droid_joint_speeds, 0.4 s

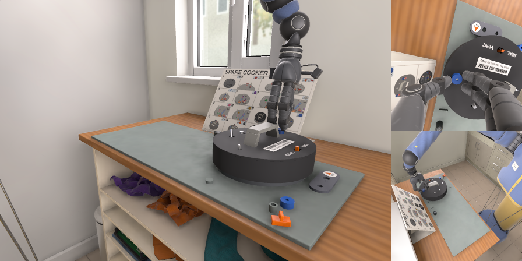R joints 115 17 -138 79 -64 35 -62, 885 -207 109, -14 -8 -99, -87 -47 16, 22, tips 0 -23 177, 15 22 178, -15 22 178. Torso joints 716. Base. Camera 362 -701 278, 43 86 -27, 89 -45 -1

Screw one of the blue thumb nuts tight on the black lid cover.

[0.22, -0.07, -0.29, 0.33, 0.47, -0.23, -1.70, 0.86, 0.000, 0.000, 0.000, 0.000, 0.000, 0.000, 0.000, 0.000, 0.000, 0.000, 0.000, 0.000, 0.000]
